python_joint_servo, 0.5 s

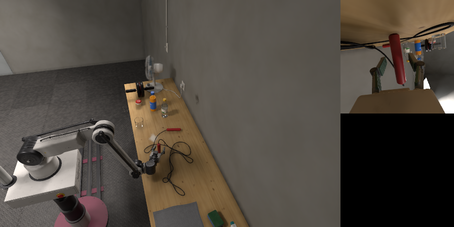R joints 100 74 160 72 72 96, 123 -777 927, 84 -46 -29, 48 88 0, 64. Torso joints 492. Base. Camera -886 -572 2241, 71 -20 -67, -26 -96 1
arm.servo_j([1.743, 1.297, 2.787, 1.258, 1.262, 1.673])
arm.gripper.move(0.064)
torso.move(0.492)
base.move(0.000, 0.000, 0.000)

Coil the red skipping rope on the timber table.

arm.gripper.move(0.000)
